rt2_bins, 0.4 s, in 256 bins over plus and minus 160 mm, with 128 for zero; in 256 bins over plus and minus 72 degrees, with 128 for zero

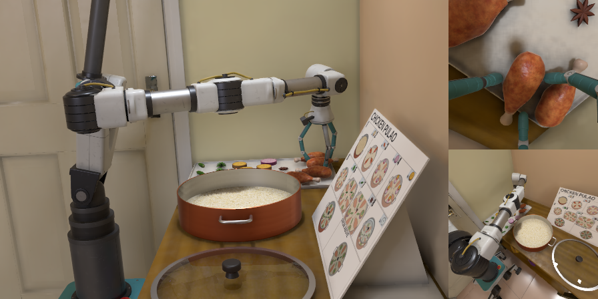R 753 177 27, 0 17 -99, -23 96 17, 66, tips 0 -39 200, 34 20 199, -34 20 199. Base. Camera 564 -1601 549, -7 96 -25, 100 6 -7

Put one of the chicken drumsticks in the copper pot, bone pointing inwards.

0 128 129 127 128 128 128 168 128 132 128 124 126 128 132 126 128 128 128 128
